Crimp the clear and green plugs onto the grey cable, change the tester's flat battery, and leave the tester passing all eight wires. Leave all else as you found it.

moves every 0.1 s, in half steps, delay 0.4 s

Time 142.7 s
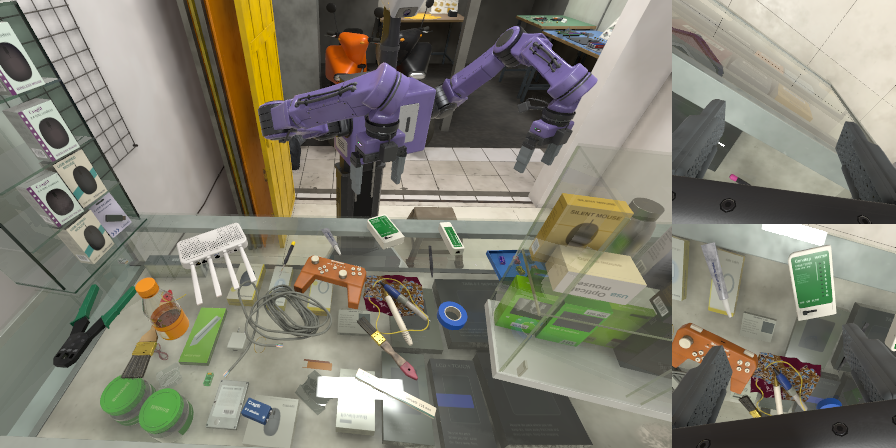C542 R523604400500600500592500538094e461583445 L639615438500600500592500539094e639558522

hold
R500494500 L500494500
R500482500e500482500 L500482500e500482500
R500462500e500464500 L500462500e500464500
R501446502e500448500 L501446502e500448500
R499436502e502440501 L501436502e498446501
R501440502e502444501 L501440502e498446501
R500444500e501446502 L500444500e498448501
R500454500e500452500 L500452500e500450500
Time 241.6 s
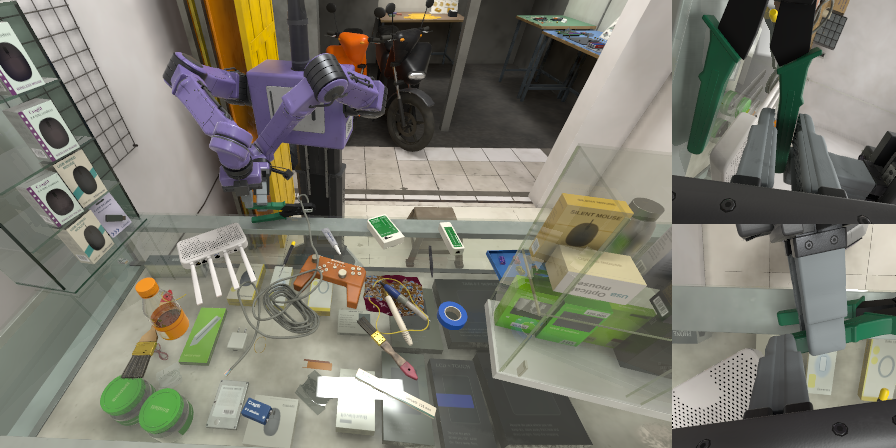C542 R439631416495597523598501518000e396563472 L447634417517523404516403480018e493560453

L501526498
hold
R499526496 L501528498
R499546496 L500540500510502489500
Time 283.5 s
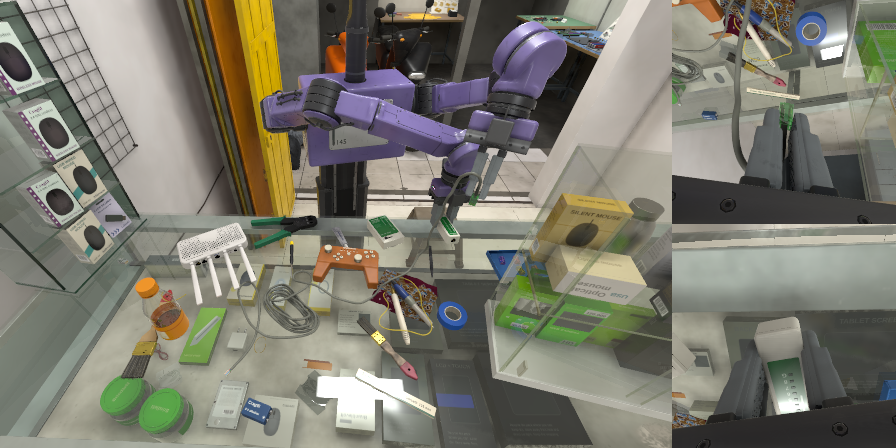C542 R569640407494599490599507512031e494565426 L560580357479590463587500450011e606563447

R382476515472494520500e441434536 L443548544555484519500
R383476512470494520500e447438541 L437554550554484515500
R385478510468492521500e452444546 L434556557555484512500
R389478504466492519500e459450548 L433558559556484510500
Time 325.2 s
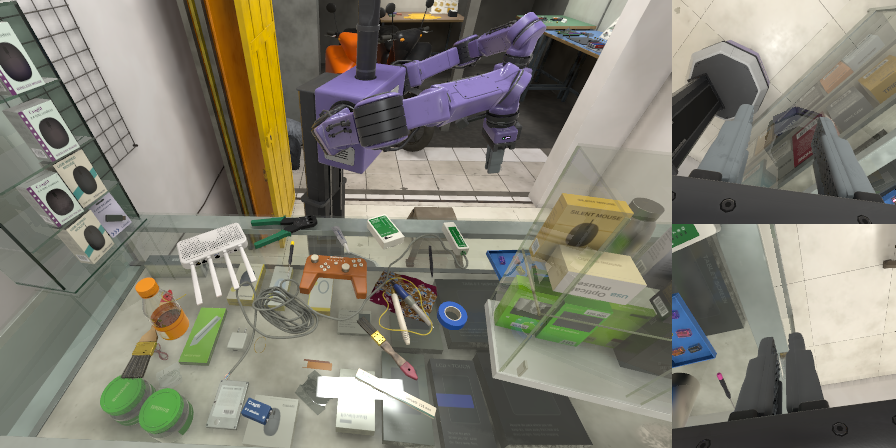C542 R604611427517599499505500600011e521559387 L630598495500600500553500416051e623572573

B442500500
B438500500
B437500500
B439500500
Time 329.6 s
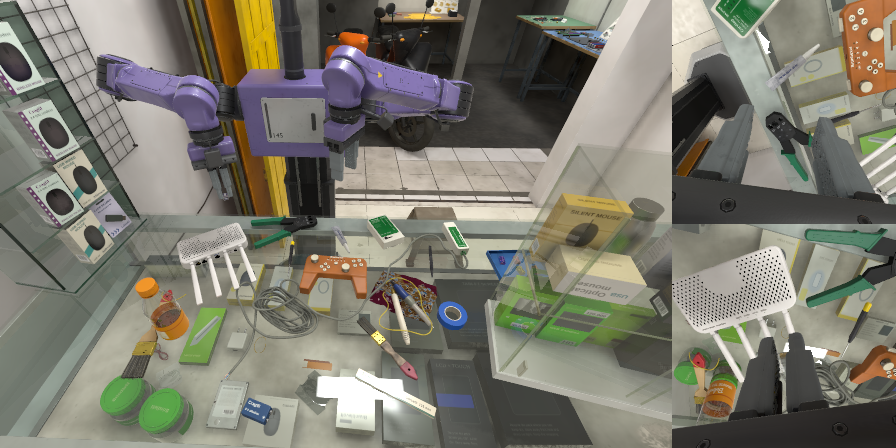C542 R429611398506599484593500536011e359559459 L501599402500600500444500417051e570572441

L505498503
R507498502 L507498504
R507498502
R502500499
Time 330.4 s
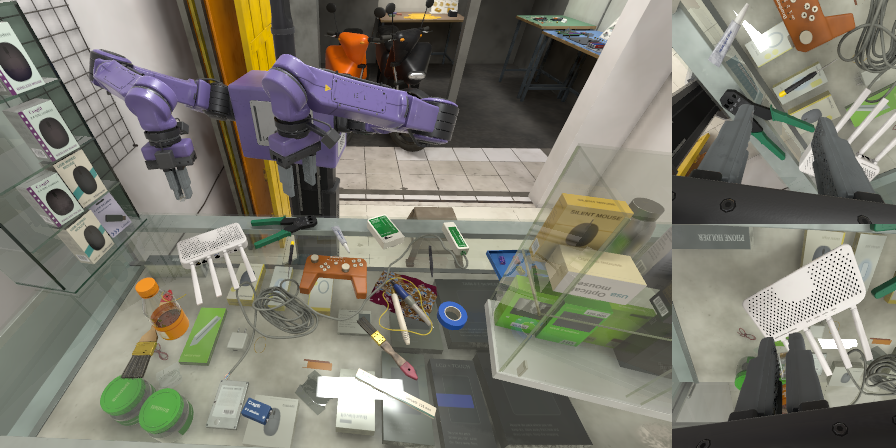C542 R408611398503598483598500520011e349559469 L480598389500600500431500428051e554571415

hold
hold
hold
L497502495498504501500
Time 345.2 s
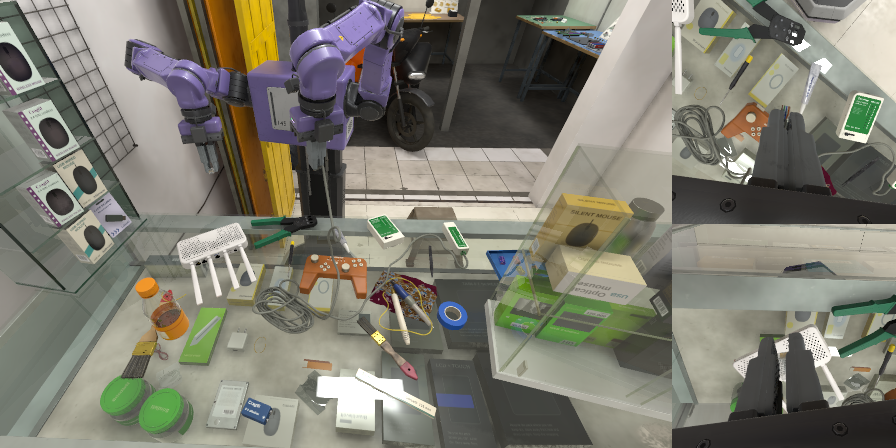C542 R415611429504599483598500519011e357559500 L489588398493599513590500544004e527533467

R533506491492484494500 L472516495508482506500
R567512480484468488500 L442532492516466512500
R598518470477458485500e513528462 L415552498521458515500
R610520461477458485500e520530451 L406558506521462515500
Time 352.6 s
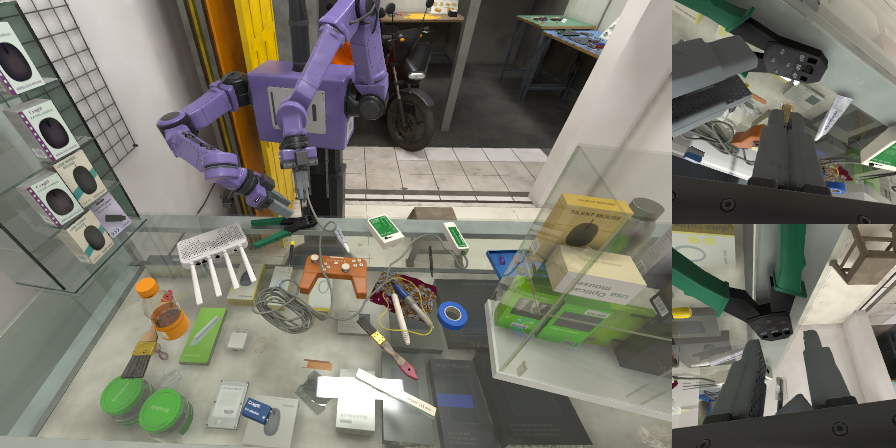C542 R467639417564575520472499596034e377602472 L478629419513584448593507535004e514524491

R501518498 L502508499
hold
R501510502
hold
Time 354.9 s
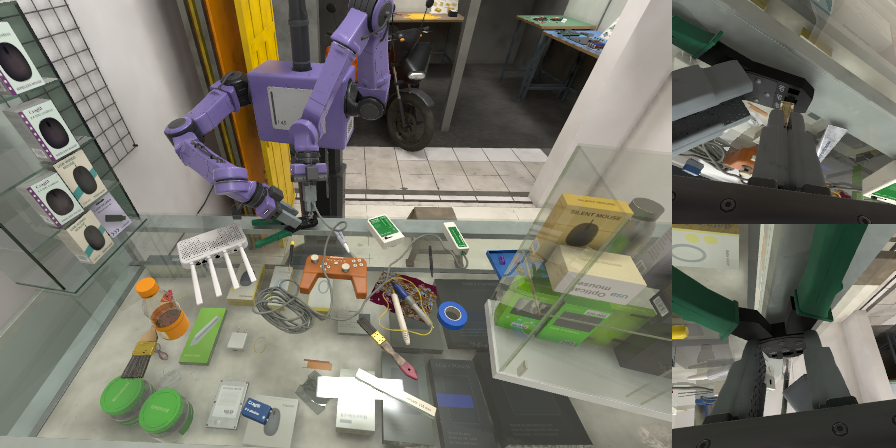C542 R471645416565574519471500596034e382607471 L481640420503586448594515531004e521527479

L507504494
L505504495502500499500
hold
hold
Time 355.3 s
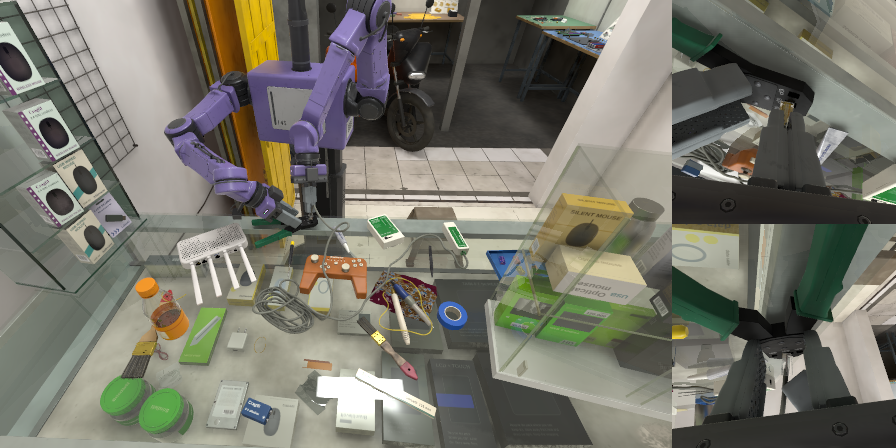C542 R471645417565574519472500596034e382607471 L481641420503586448594515531004e520527478

L501502498
hold
L501502498499500498500
L499504498494500493500
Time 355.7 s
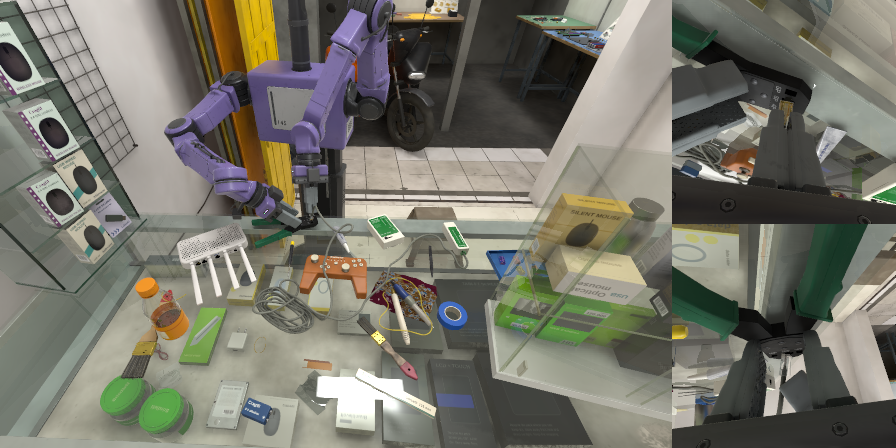C542 R471645417565574519472500596034e382607471 L482641419503586449594515531004e521527478

L500504500489500489500
L498506501484500486500
L499506502483500484500e450506515
L499506502483502484500e465510501
L498506501486502485500e477512490
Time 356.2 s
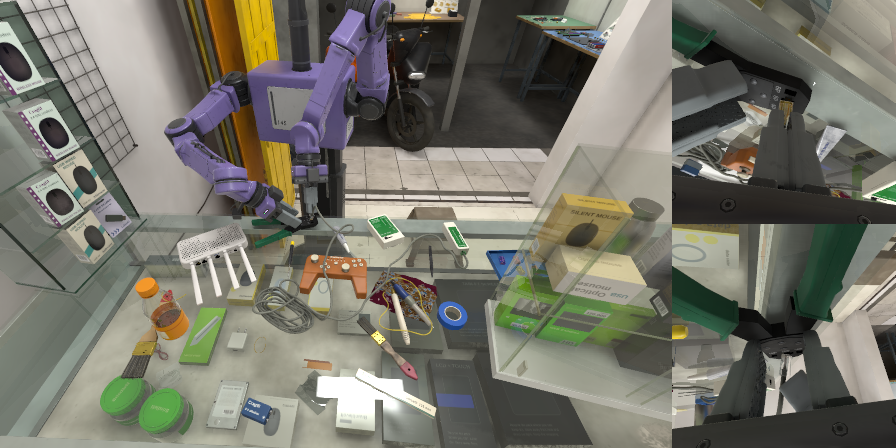C542 R471645417565574519472500596034e382607471 L482641419505585447594514531004e520527479

L498506501486500485500e475512490
L498506501488496487500
L498506501491496488500e475514490
L498506501493496489500e480512487
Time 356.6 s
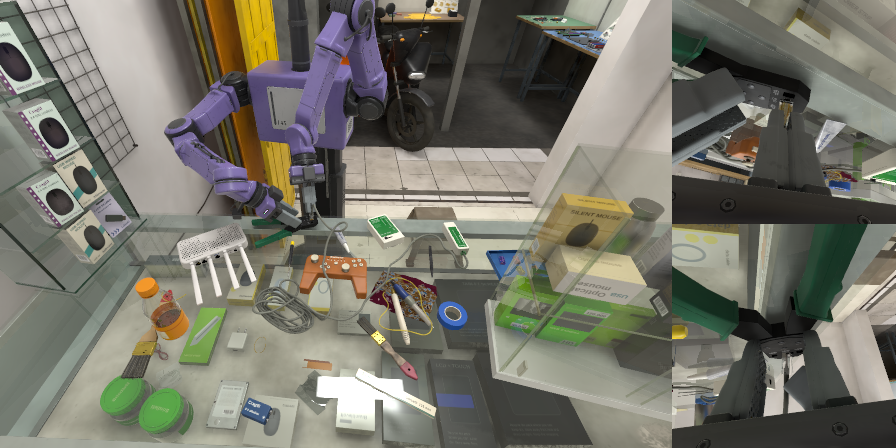C542 R471645417565574519472500596034e382607471 L481641420513577438595508529004e510528482

L500508500498502494500e505508478
L502508499502508499500e521502478
L502510499505506503500e522502480
L500512500505500503500
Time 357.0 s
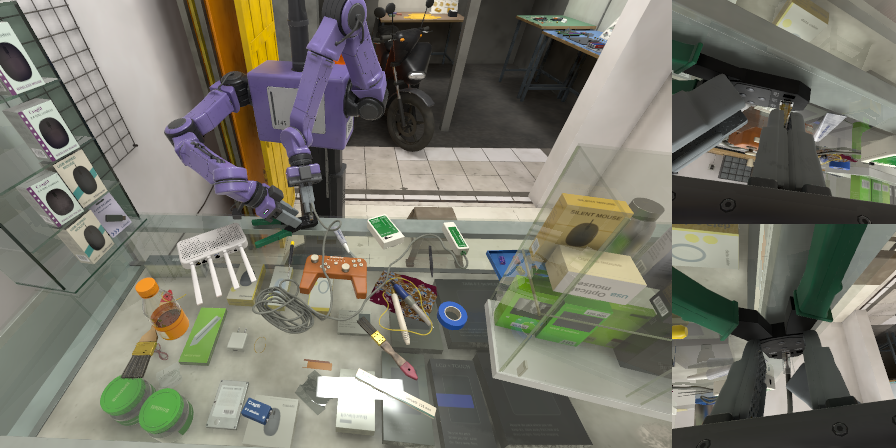C542 R471645417565574519472500596034e382607471 L481642420520571432595502530004e505530482

L500516500
L498520501
hold
hold
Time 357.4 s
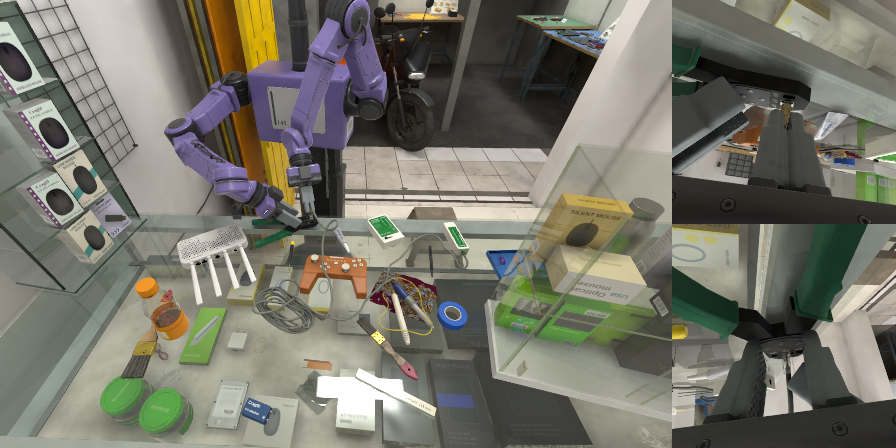C542 R471645417565574519472500596034e382607471 L481642420519570431596502528004e507531478

hold
L499514498e502506485
L499520498e504512476
L499524498e504514470
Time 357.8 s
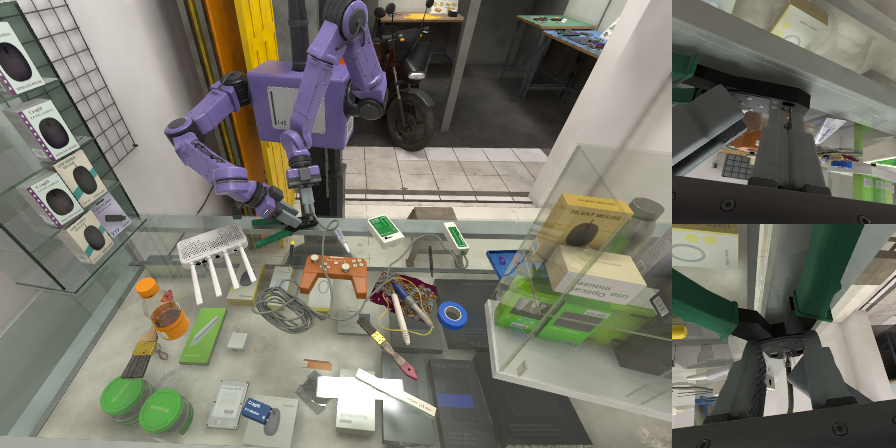C542 R471645417565574519471500596034e382607471 L481643421520570431596501529004e506531478

L499526498e504516470
L499520498e504512476
L499522498504500501500e501510481
hold
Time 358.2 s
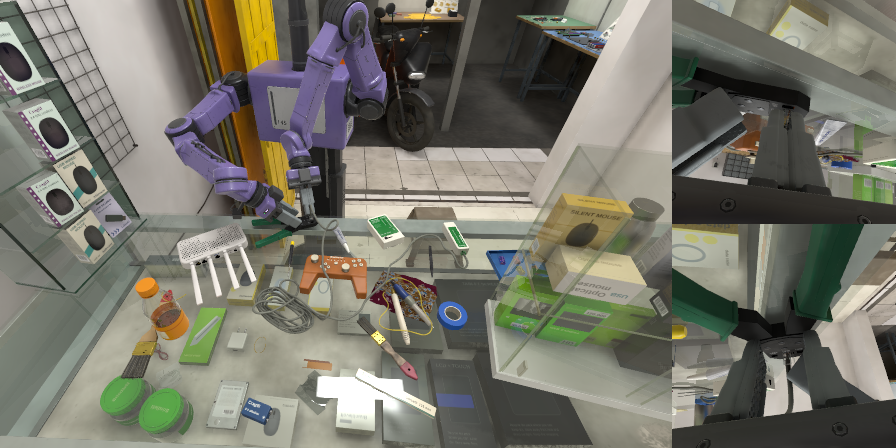C542 R471645417565574519472500596034e382607471 L481645421520570431596501529004e506532475

hold
L499512498
L499504498507500502510
L499502498
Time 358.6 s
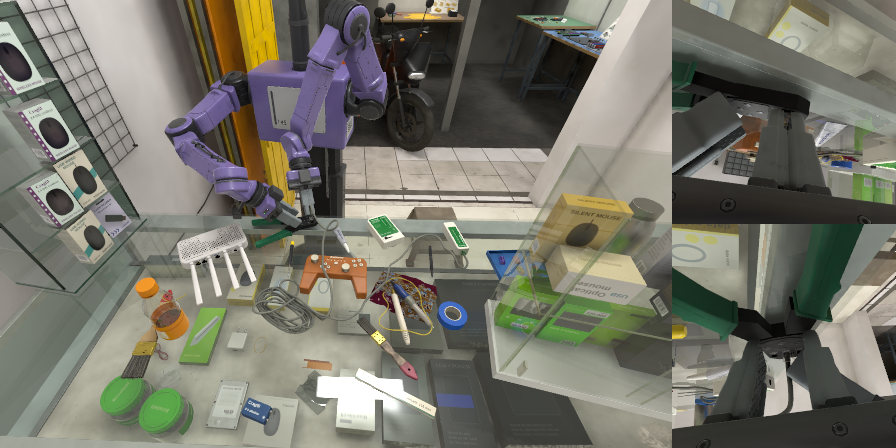C542 R471645417565574519472501596033e382607471 L481645421520569430596502529004e506533474

hold
hold
hold
hold
hold
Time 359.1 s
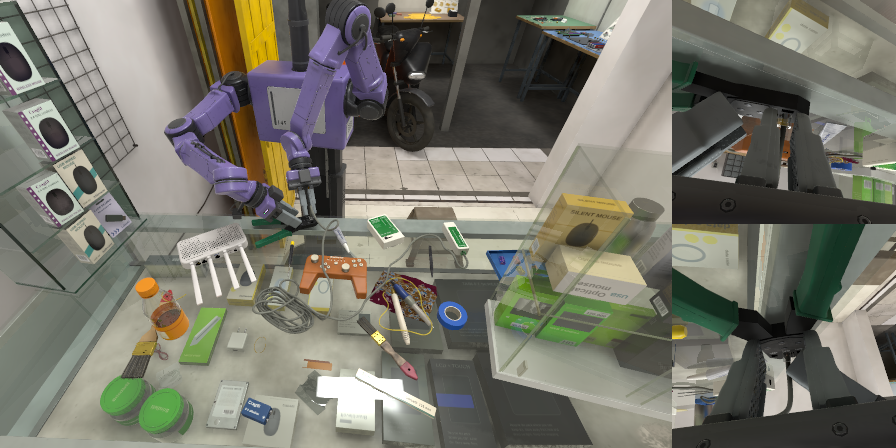C542 R471645417565574519471500596034e382607471 L480645421519570432596502529014e508533474

hold
L499502498502500499500
L499498496513500503500
L499496496524500504500
L499496496522500505500
hold
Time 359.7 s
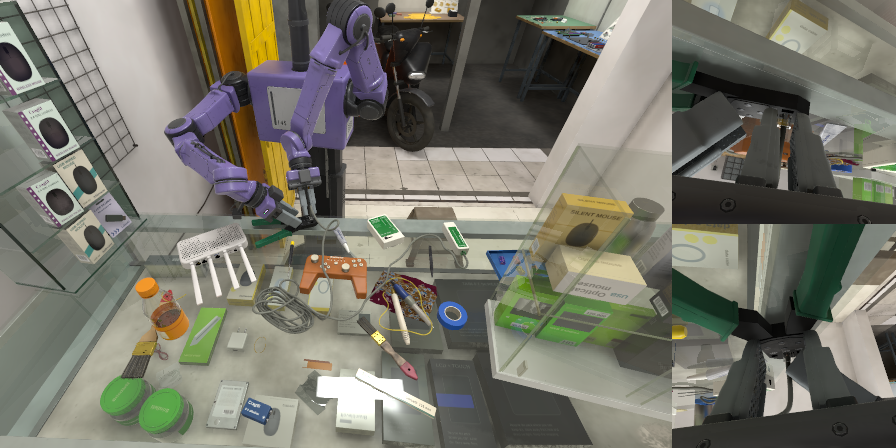C542 R471645417565574519471500596034e382607471 L480645421519571432596502529014e508533474

L499500498
hold
hold
L499500498500500500486
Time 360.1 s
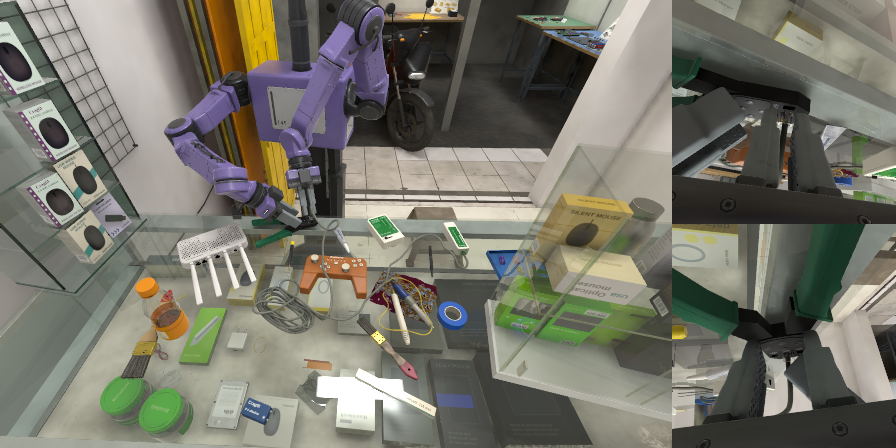C542 R471645417565574519471500596034e382607471 L480644421518578440596501529014e515532471

hold
hold
hold
hold
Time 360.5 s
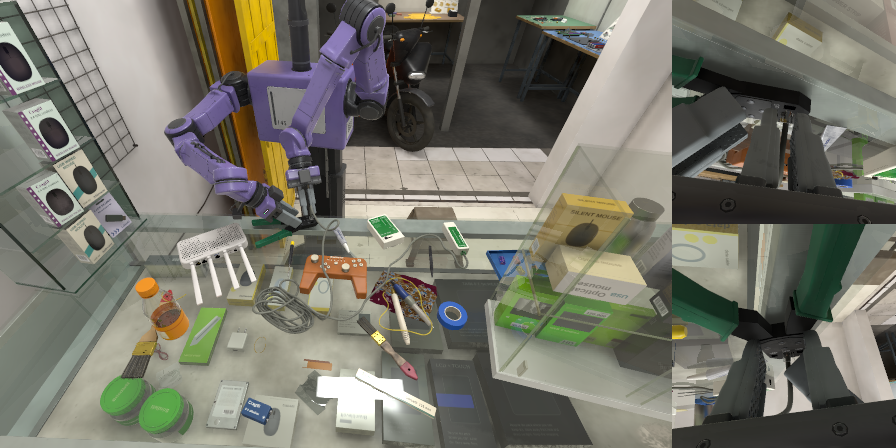C542 R471645417565574519471500596034e382607471 L480644421518579441596500529012e516532470

hold
L499508498
L499512498
L499518498
L499522498
L499524496
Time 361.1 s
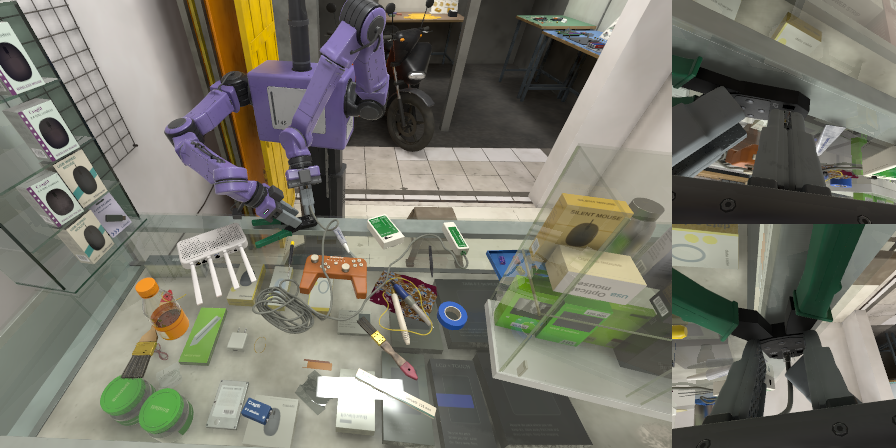C542 R471645417565574519471500596034e382607471 L480644421518579441596500529004e516532470

hold
hold
hold
L499512498
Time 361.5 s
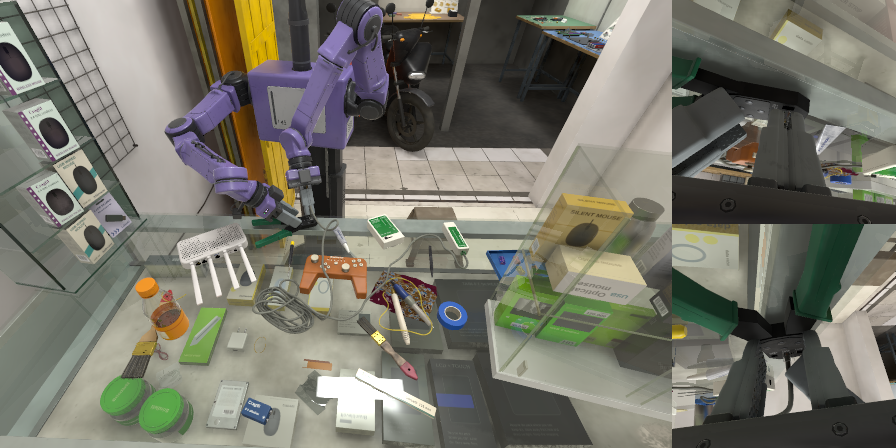C542 R471645417565574519472501596033e382607471 L480644421518577439596500529004e514532471

L498506499
L498504499
Le512504491
hold
hold
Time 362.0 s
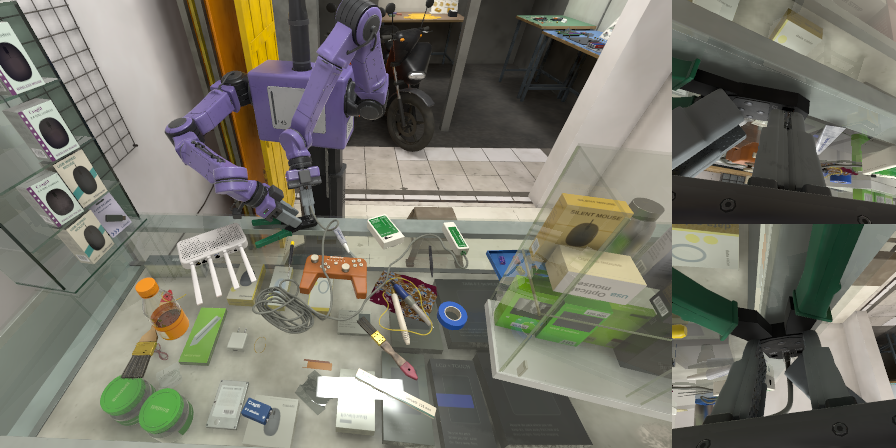C542 R471645417565574519472501596033e382607471 L480644421518577439596500529004e513532471

hold
L498504499502500501522
hold
hold
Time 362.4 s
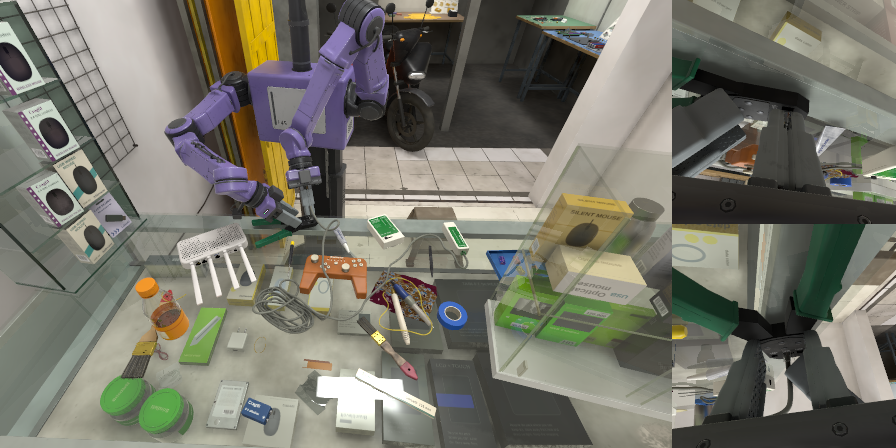C542 R471645417565574519471500596034e382607471 L481644421518578440596500529004e515533470

hold
hold
hold
hold
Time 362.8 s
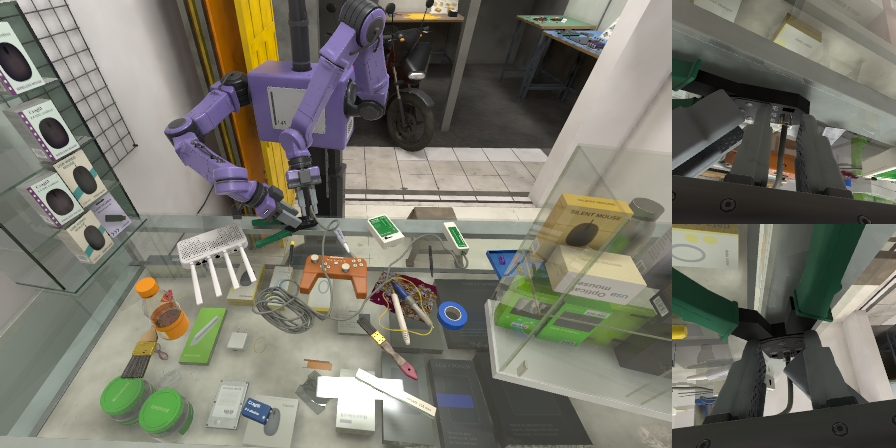C542 R471645417565574519471500596034e382607471 L480645421518579441596500529026e515533470

hold
L501504498
hold
hold
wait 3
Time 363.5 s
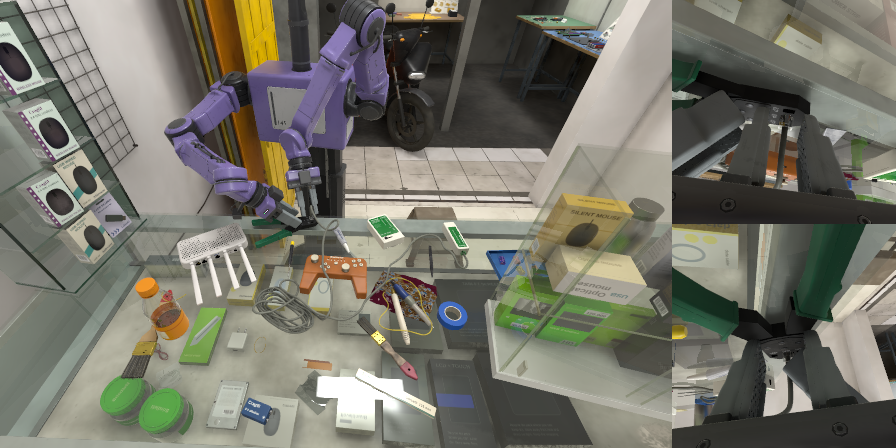C542 R471645417565574519471500596034e382607471 L480645421518579441596500529026e516533470

hold
R499508498 L498498501
R499496498 L497484511
R493480498 L492468523
R460462498501502504500 L490456532
R421448500504506509500 L488452534501504498500
R388444500513516526500e451444517 L481450524509516487500e537490507
R378448499523526539466e462428514 L471454508521532478540e546504480
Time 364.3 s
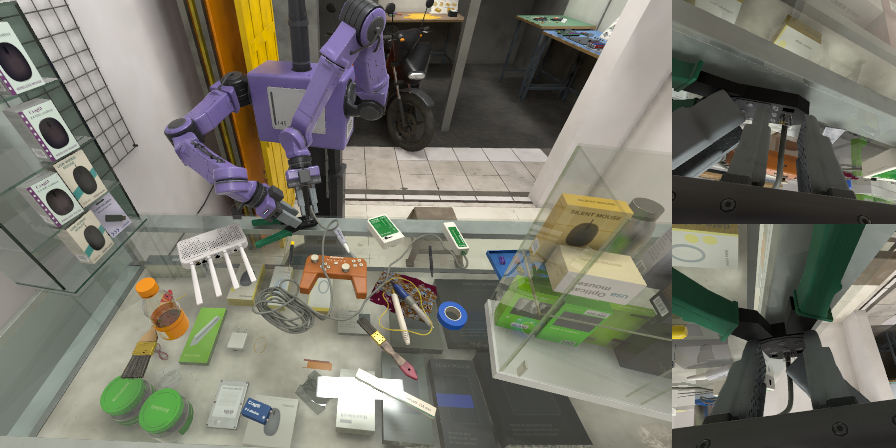C542 R471645416565574519471500596034e382607471 L480643422518579441596500529026e516532470

R377450495528536551500e476416512 L462462481532544471540e548524448
R378454493527542557500e485410512 L460474459537552469540e541540429
R382454492524548560500e493412512 L456482443540556473528e532554417
R386454493518552559500e500416515 L451488439543560476500e519564416
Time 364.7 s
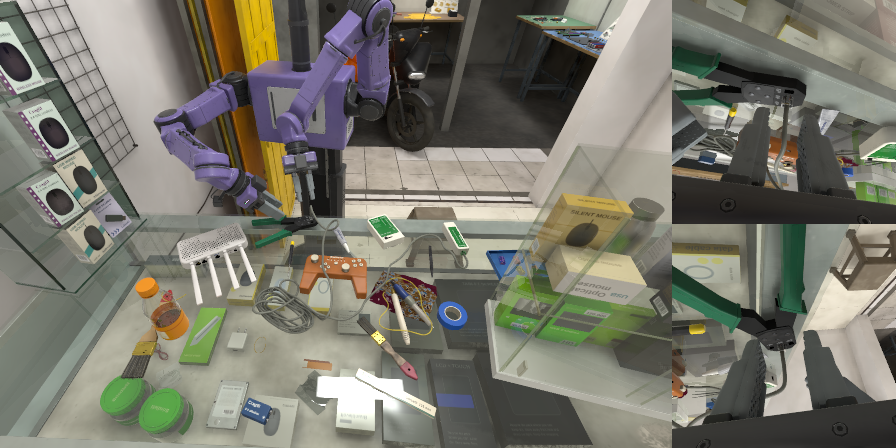C542 R457636417559579519478493597034e376600473 L477635427518580442597496523029e520529476

R394456491513554559500e506422513 L448492435542562481500e510572419
R402458491509556558500 L447498433544562486500
R412462488505558557500 L451506432544564493500
R424466487498560554500 L454514434543564499500
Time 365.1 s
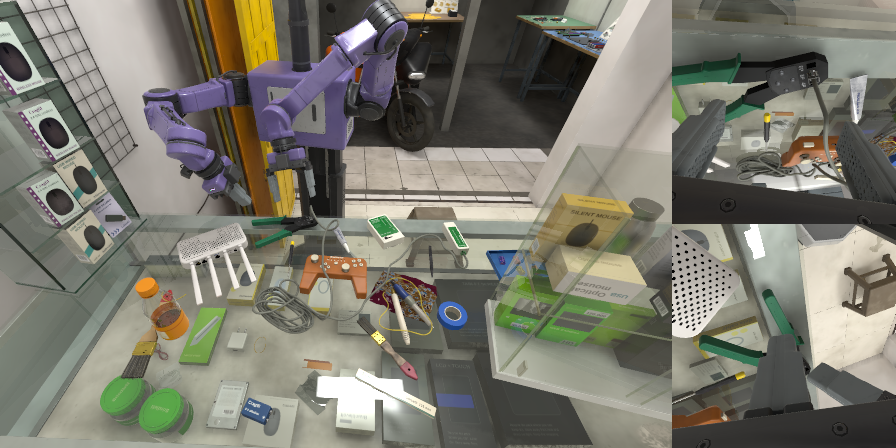C542 R435628415535592520509475597000e372585475 L470630420516589457597477489094e528535465

R436468486493560553500 L458520443539566506500
R445470488490562550500e533450506 L463526452536564511500e489588449
R458474488486562549500e538456502 L472536464528550511500
R470476487484562548500e545462498 L481544474517534510500
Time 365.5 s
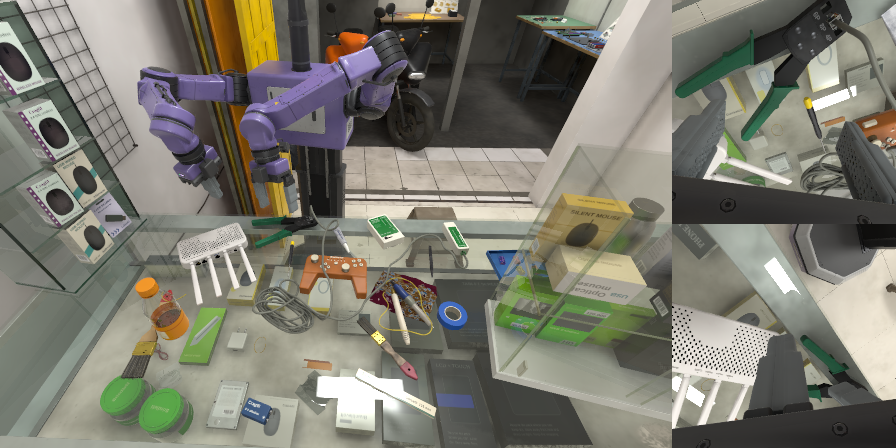C542 R417620413505599516554484582000e374569478 L459630407510598481579481442094e528552448

R482480486479562545500 L488534487508518506500
R494482487478558541500
R515486486480544532500
R533490485487528520500
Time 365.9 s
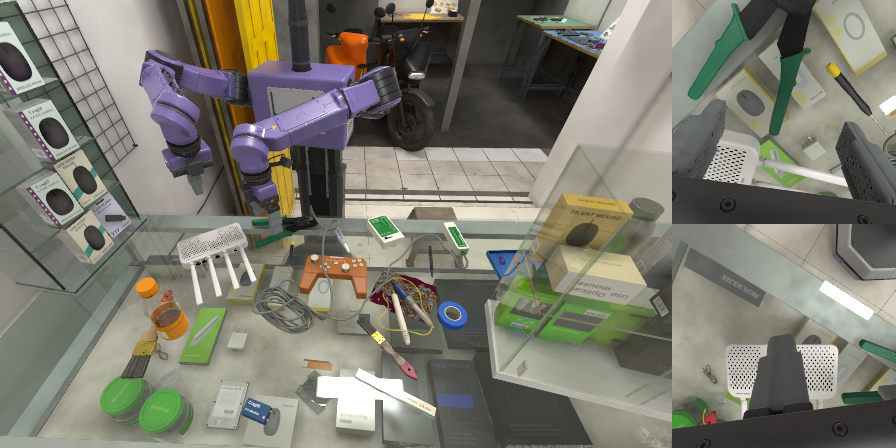C542 R409616411483598512580507560000e379562479 L454635400502600498558497418094e526563441

R530494488492514510500 L500500500
R517498493
hold
hold
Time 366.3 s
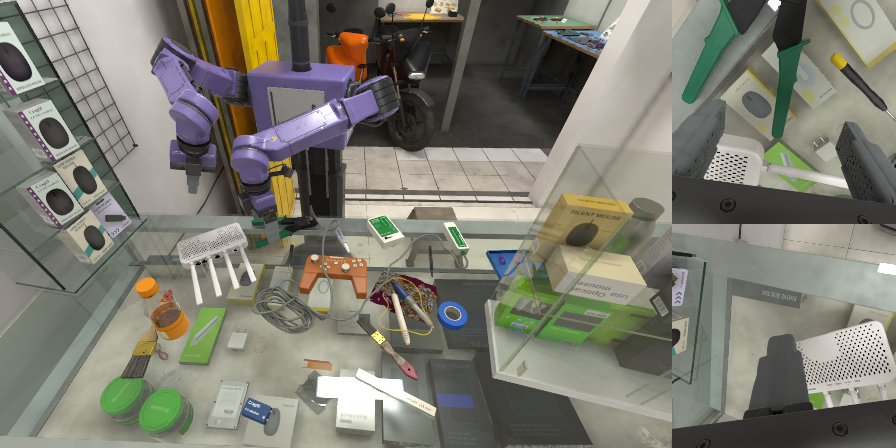C542 R410613408463592509590534527000e392555478 L453638399500600500553500415094e525568439

hold
hold
hold
hold
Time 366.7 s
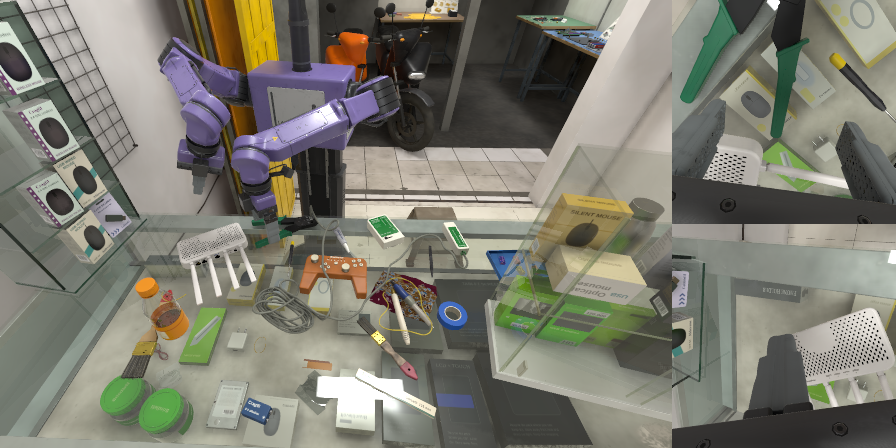C542 R412612407461592508590536524000e394555477 L453638398500600500553500415094e525568439

L501498502
hold
hold
hold
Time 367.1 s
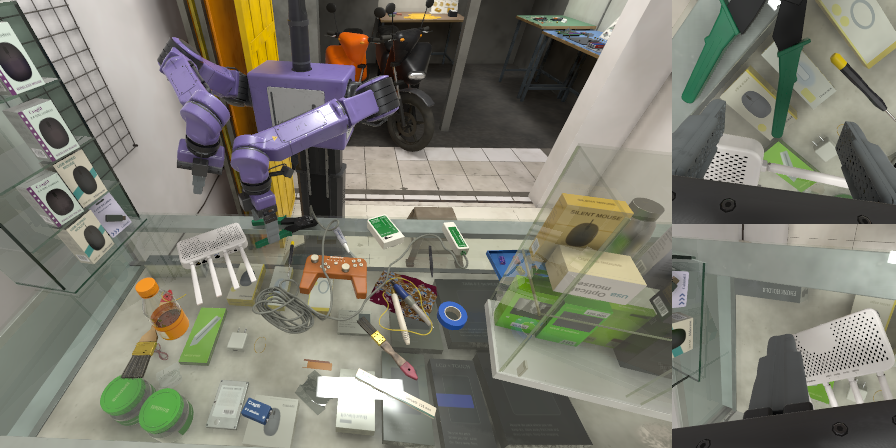C542 R412612407461592508590536524000e394555477 L453638398500600500553500415094e525568439

hold
L501516502500500500460
L501532504499500498460
L502544506499500498460
L501546504500500500483
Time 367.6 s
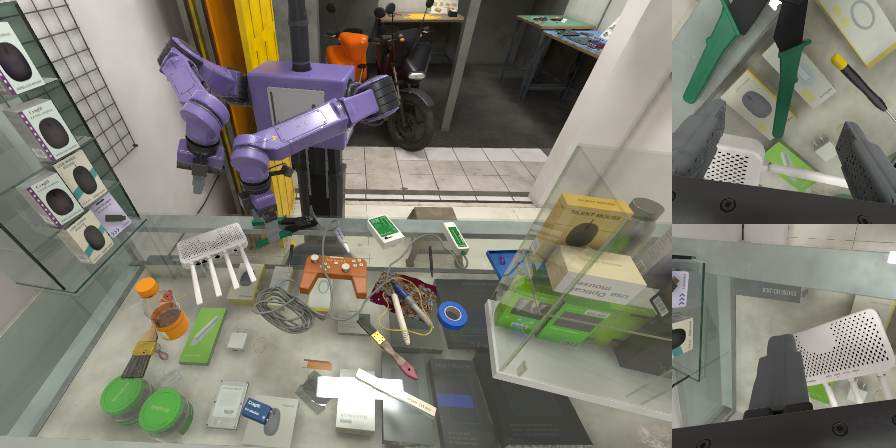C542 R412612407461592508590536524000e394555477 L453638399500600500553500415094e525567439

L501546504
L501542502
L500528500
L500514500
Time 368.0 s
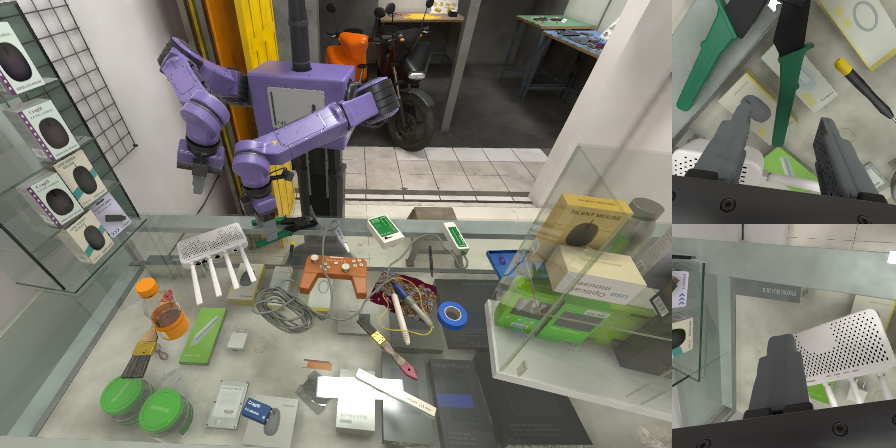C542 R412612407461592508590536524000e394555477 L453643399500600500554500416039e525570439

Le501506498
hold
hold
hold
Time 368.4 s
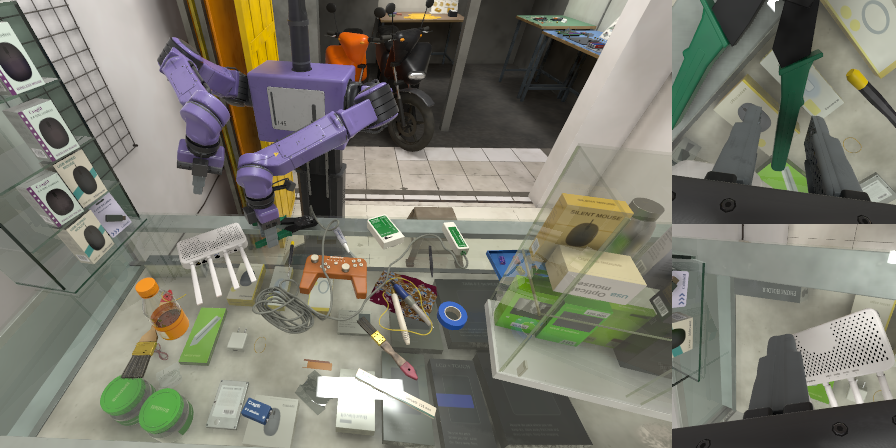C542 R412612407461592508590536524000e394555477 L453650400500600500553500416038e524572438

L500498500500500500462
hold
hold
hold
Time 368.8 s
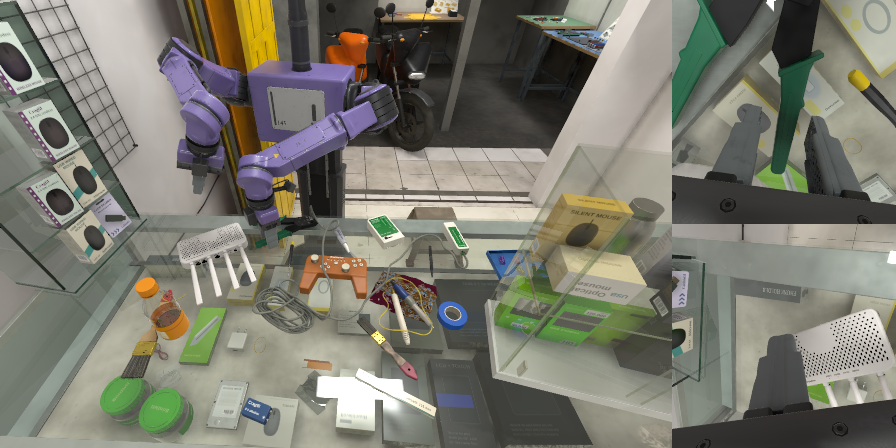C542 R412612407461592508590536524000e394555477 L453650400500600500553500415038e524572438

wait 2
Le505512497
Le512532491
Le517548487
L500500500e515556486
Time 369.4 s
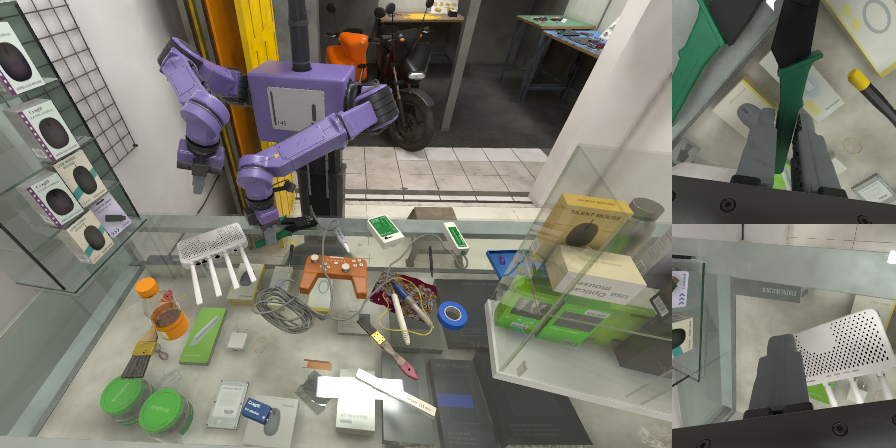C542 R412612407461592508590536524000e394555477 L453650399500600500553500415018e524572438

Le513556488
L501494502493500498500e513542493
L499482502481500497500e512504499
L499472504467500494500e511476503
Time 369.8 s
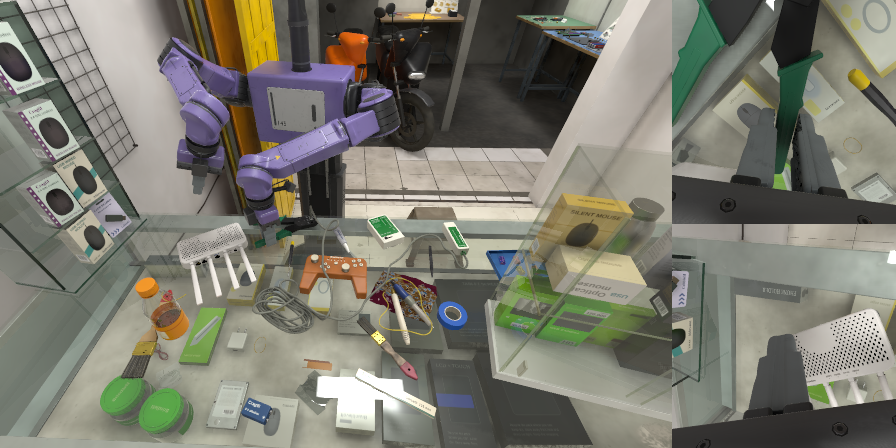C542 R412612407461592508590536524000e394555477 L453650400500600500553500415018e526577437

L500466506461500492500
L499464511460500490500
L499464511462500489500
L497466513462500489500
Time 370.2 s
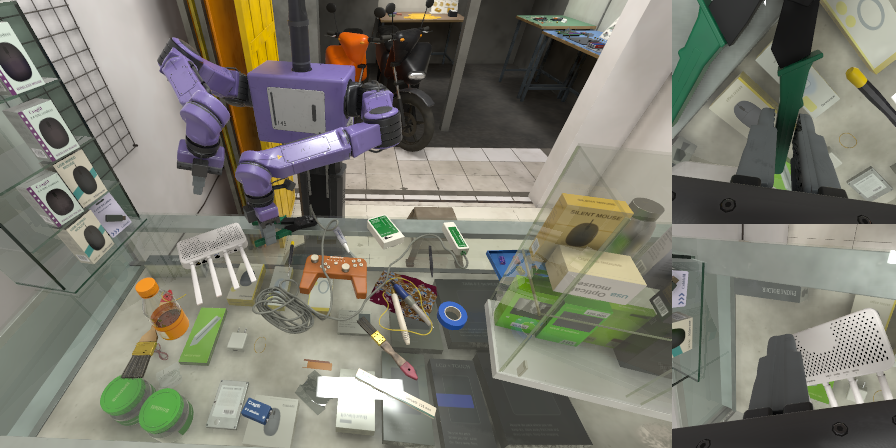C542 R412612407461592508590536524000e394555477 L453648399501599490553491416018e530582435

L498468515462500489500
L498470517460500490500e482464511
L496470518461498492500
R509500504501500498500 L497474519461500492500
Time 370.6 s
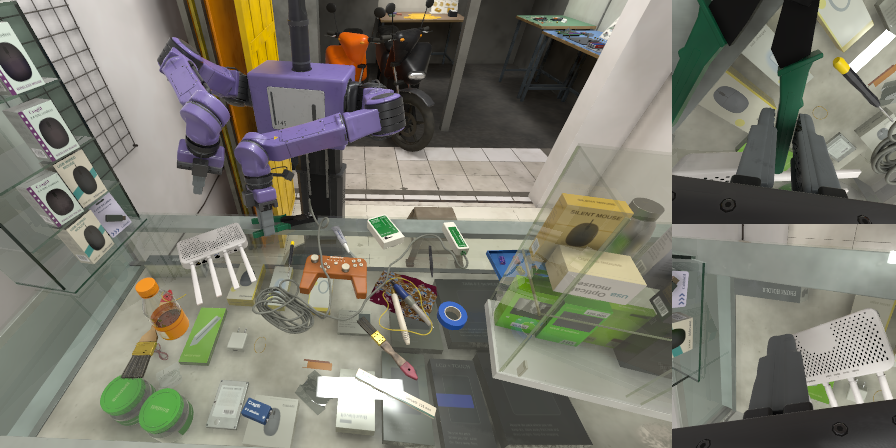C542 R412612407461592508590536524000e394555477 L453642401507593465552467421018e530574437

R531502508503502495500 L495474520461500492500
R555506514507502494500e525506493 L496476524460500490500
R569506519506502492500e531504492 L496476526460498490500
R574506520506502492500e533506491 L496478526460500490500
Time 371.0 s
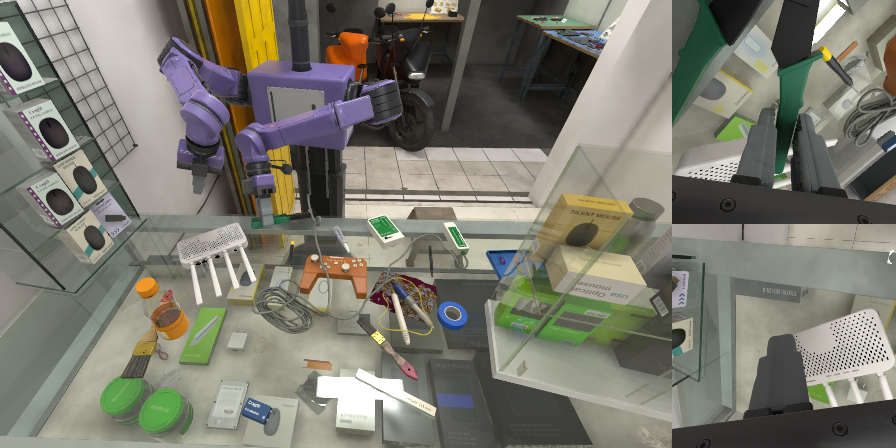C542 R412612407461592508590536524000e394555477 L452638403511583445550448431018e527569439

R572506520506502492500e533504493 L496480526460500490500
R572506520508502492500e535506491 L495482528458500490500
R572506520508502492500e535506493 L495484528458498490500e427476536
R567508518506502490500 L496486530458498490500e425484536
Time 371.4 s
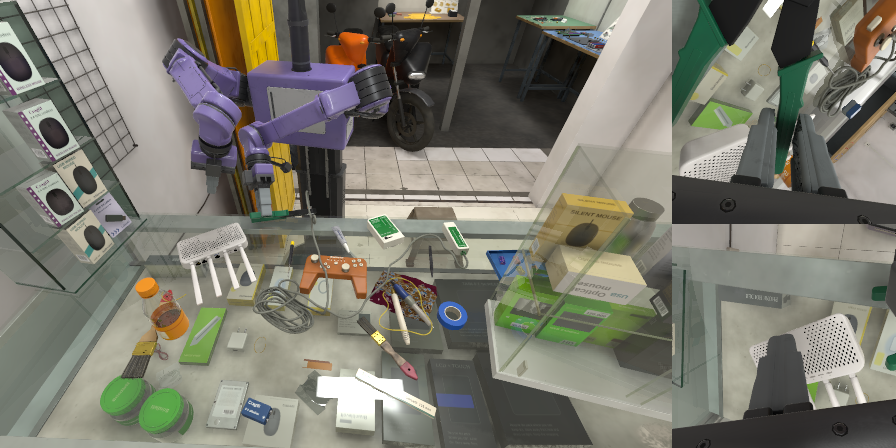C542 R421613410465593512592531524000e398556476 L451634407515566426547430447018e520562442

R558512516504502493500 L494490531460500490500e425496536
R544518511505502495500 L495492528465500493500e431498537
R527526509 L496496518478500495500e455500524
R516532504501500498500 L498498509
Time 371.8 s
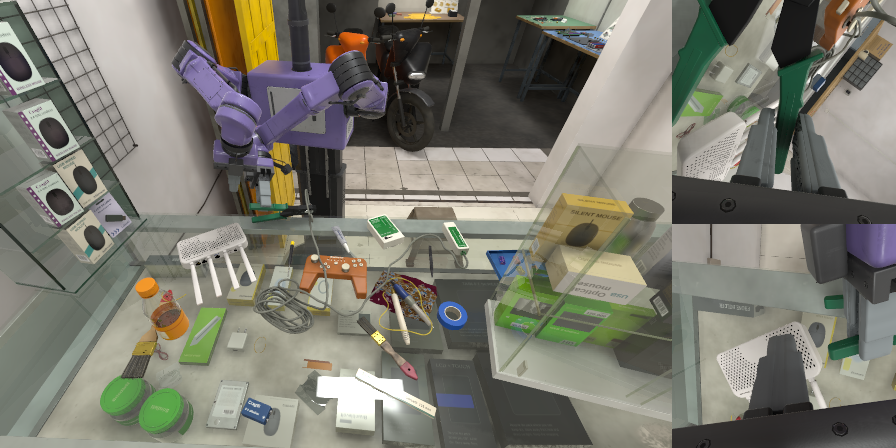C542 R434614413470594517594526525000e404556474 L450631412518543411543416468018e509557448

R507536502
R502534499
hold
R498508501
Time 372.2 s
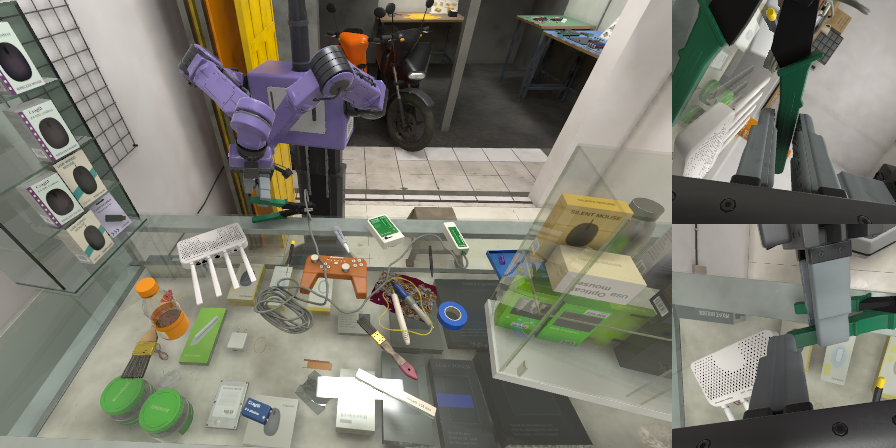C542 R442618415473594519594522524000e409558473 L450629416519524405540409485018e497556454

hold
hold
hold
R496512501502502491500 L499508502502502491500
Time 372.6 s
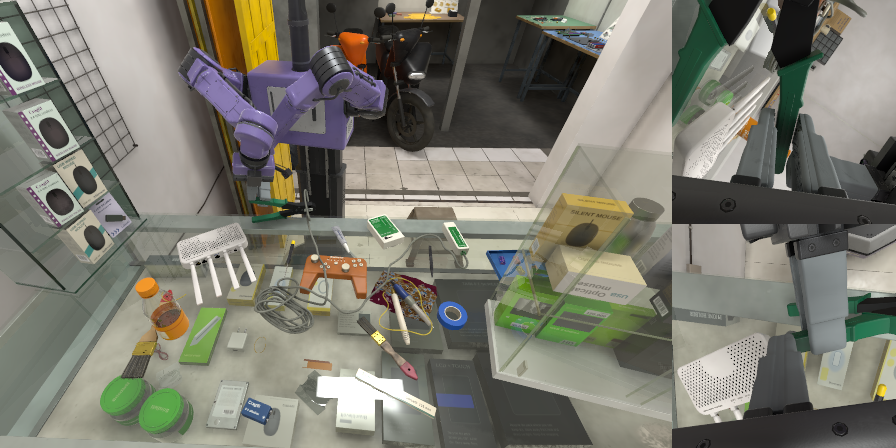C542 R442623415473594519594522524000e408560472 L450629416519524405540410485018e497556454

R492524502502504485500 L495514503504504482500
R489530505505506480500 L493522504505504478500
R488528503505504480500 L493524504507504478500
R490526503503504481500 L495522503505504480500
R492526502504504482500 L495522503506504482500
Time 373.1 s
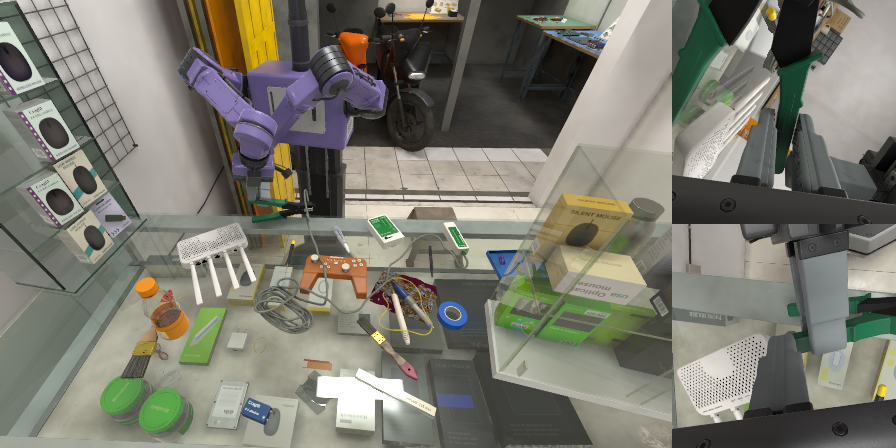C542 R442624415474595519595521524000e407560472 L450629416519524405539409485018e496556454

R492526502502504485500 L497524503505506480500e492522494
R494528502503504489500 L497528503507506478500e494524491
R496530501502502491500 L498530501508506477500e495526489
R498528501502502493500 L500530500507506480500e494522491
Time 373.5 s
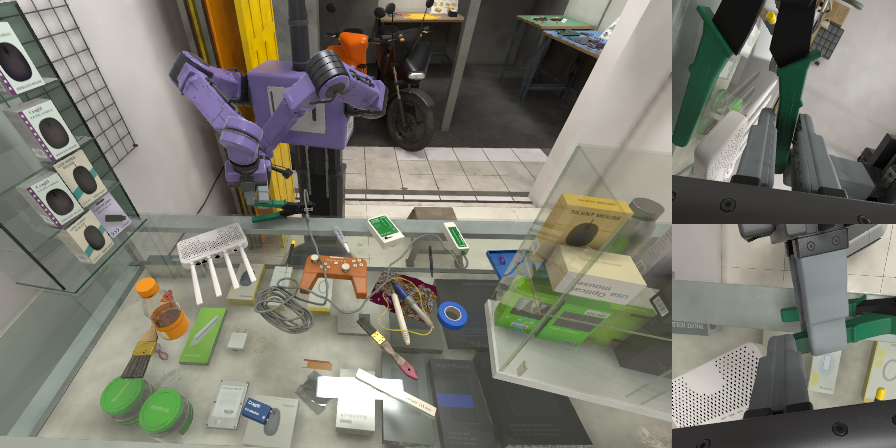C542 R440629416488597522597507521000e399563472 L448633417519524405524405481018e493559454

L500528500508504483500
hold
R499522496
hold
